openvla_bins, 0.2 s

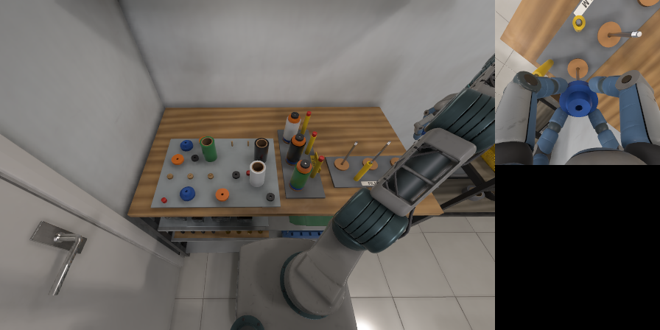R 633 -102 682, 0 57 82, 3 -82 57, 50, tips 0 -32 157, 35 0 157, 0 37 157, -34 0 157. Base. Head 2 55. Camera 686, 0 -57 -82

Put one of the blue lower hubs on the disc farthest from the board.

129 130 130 128 128 128 56 128 128 128 128 128 128 128 128 128 128 128 128 128 128 128 128 128
